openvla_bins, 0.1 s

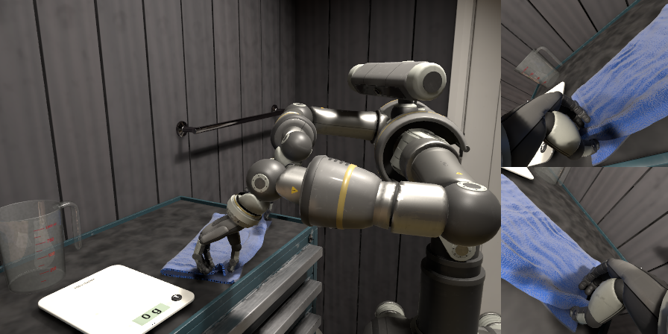R 18 121 1055, 2 97 23, -97 -4 25, 27, tips 13 20 104, 18 59 105, 3 59 105, -11 59 102, -23 61 92. L -57 187 791, 2 97 23, 97 4 -25, 27, tips 13 -20 104, 18 -59 106, 3 -59 105, -10 -59 102, -23 -61 92. Camera 1353, -2 -97 -23

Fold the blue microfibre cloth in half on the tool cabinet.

128 121 127 128 128 128 84 128 128 128 128 128 128 128 128 128 128 128 128 128 128 128 129 122 126 128 128 128 85 128 128 128 128 128 128 128 128 128 128 128 128 128 128 128
